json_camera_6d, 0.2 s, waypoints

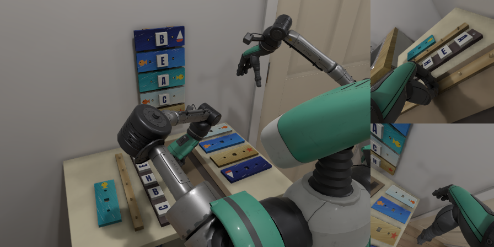R 230 -164 1019, 0 86 51, -41 -47 79, 96, tips 15 -12 123, 21 106 124, 4 106 125, -13 107 122, -28 104 102. L -29 152 978, -2 86 52, 90 -21 38, 0, tips 17 -41 122, 23 -50 124, 6 -54 124, -10 -41 61, -22 -40 56. Base. Camera 1617, 0 -86 -51
{"right": {"position": [0.230, -0.164, 1.019], "rotation": [-0.914, 0.210, -0.347, -0.406, -0.467, 0.786], "gripper": 0.096, "thumb": [0.015, -0.012, 0.123], "index": [0.021, 0.106, 0.124], "middle": [0.004, 0.106, 0.125], "ring": [-0.013, 0.107, 0.122], "little": [-0.028, 0.104, 0.102]}, "left": {"position": [-0.029, 0.152, 0.978], "rotation": [-0.433, -0.475, 0.766, 0.901, -0.206, 0.382], "gripper": 0.000, "thumb": [0.017, -0.041, 0.122], "index": [0.023, -0.050, 0.124], "middle": [0.006, -0.054, 0.124], "ring": [-0.010, -0.041, 0.061], "little": [-0.022, -0.040, 0.056]}, "base": [0.000, 0.000, 0.000]}

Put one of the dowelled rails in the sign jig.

{"right": {"position": [0.228, -0.164, 1.020], "rotation": [-0.914, 0.211, -0.347, -0.406, -0.466, 0.786], "gripper": 0.096, "thumb": [0.015, -0.012, 0.123], "index": [0.021, 0.106, 0.124], "middle": [0.004, 0.106, 0.125], "ring": [-0.013, 0.107, 0.122], "little": [-0.028, 0.104, 0.102]}, "left": {"position": [-0.032, 0.158, 0.979], "rotation": [-0.432, -0.465, 0.773, 0.902, -0.204, 0.381], "gripper": 0.000, "thumb": [0.016, -0.042, 0.122], "index": [0.023, -0.053, 0.125], "middle": [0.006, -0.056, 0.124], "ring": [-0.010, -0.041, 0.062], "little": [-0.021, -0.040, 0.057]}, "base": [0.000, 0.000, 0.000]}
